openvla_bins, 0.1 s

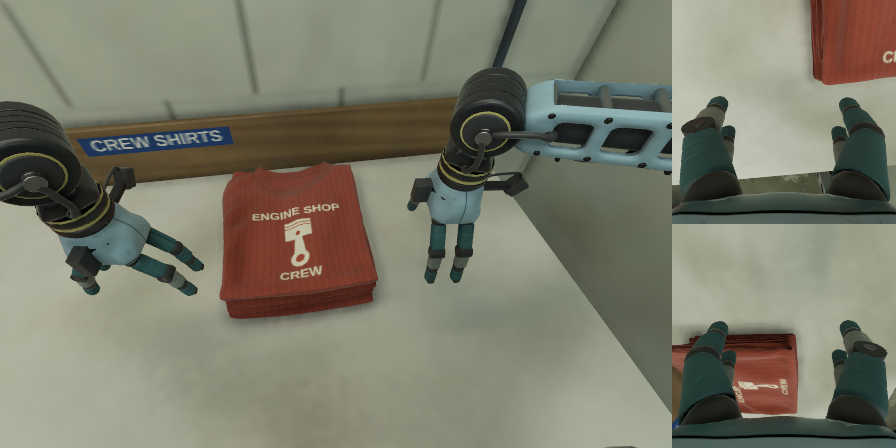R 150 19 509, -2 59 80, 6 80 -59, 112, tips 19 -66 131, 19 66 131, -19 66 131, -19 -66 131. L -266 72 456, -1 59 81, 100 1 1, 112, tips 18 66 131, 19 -66 131, -19 -66 131, -19 66 131. Base. Head -9 49. Camera 577, 0 -66 -75

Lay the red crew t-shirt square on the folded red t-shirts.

132 126 128 128 130 129 255 128 128 128 128 128 128 128 128 128 128 128 128 124 128 128 127 120 117 255 128 128 128 128 128 128 128 128 128 128 128 128 128 128 128 128 128
